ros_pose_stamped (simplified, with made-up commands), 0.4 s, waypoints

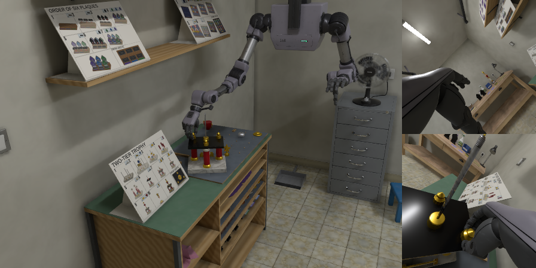R 595 -404 179, -1 1 -100, 100 -9 -1, 19, tips 13 31 124, 22 66 125, 5 64 125, -11 40 64, -27 38 58. L 420 286 427, 76 4 -65, -65 20 -73, 96, tips 15 12 123, 26 -105 124, 5 -106 125, -16 -106 122, -40 -102 103. Base. Camera 2245 536 975, -81 -44 -38, -46 89 -4
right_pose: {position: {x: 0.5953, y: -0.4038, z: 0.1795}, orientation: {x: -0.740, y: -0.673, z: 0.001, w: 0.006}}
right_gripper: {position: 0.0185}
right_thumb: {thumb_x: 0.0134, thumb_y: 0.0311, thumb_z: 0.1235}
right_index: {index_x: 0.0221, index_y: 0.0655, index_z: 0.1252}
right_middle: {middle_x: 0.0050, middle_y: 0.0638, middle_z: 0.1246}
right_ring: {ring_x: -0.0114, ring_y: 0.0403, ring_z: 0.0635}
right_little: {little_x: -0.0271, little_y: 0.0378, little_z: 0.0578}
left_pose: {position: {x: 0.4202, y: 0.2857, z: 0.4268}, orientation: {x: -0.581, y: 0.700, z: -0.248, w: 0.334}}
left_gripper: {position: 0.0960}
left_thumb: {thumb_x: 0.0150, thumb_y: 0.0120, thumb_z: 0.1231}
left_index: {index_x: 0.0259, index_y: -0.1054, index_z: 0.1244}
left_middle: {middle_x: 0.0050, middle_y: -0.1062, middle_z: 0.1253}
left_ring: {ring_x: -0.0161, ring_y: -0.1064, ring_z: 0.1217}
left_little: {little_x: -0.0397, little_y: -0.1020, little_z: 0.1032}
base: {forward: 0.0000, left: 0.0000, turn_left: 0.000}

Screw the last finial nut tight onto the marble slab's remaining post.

right_pose: {position: {x: 0.5984, y: -0.4035, z: 0.1798}, orientation: {x: -0.951, y: -0.310, z: 0.001, w: 0.002}}
right_gripper: {position: 0.0048}
right_thumb: {thumb_x: 0.0139, thumb_y: 0.0349, thumb_z: 0.1222}
right_index: {index_x: 0.0221, index_y: 0.0636, index_z: 0.1244}
right_middle: {middle_x: 0.0050, middle_y: 0.0622, middle_z: 0.1237}
right_little: {little_x: -0.0271, little_y: 0.0378, little_z: 0.0576}
left_pose: {position: {x: 0.4204, y: 0.2857, z: 0.4269}, orientation: {x: -0.580, y: 0.700, z: -0.248, w: 0.334}}
base: {forward: 0.0002, left: 0.0001, turn_left: 0.000}
